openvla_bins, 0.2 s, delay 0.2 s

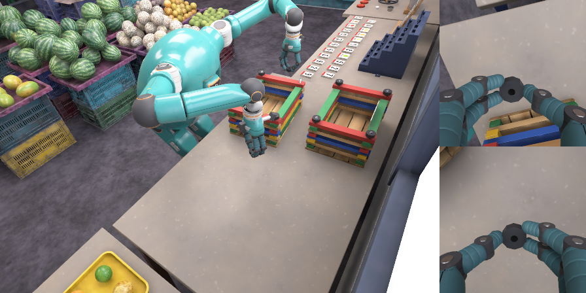R 116 9 940, 9 72 69, 43 59 -68, 21, tips 0 -19 145, 12 19 146, -12 19 146. L 337 -380 1306, 10 71 70, 62 50 -60, 21, tips 0 20 145, 12 -18 146, -12 -19 147. Base. Camera 1585, -10 -71 -69

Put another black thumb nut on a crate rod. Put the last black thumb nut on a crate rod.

121 103 139 122 91 90 12 128 127 128 128 128 128 128 128 128 130 133 107 123 88 90 12 128 128 128 128 128 128 128 128 128 128 128 128
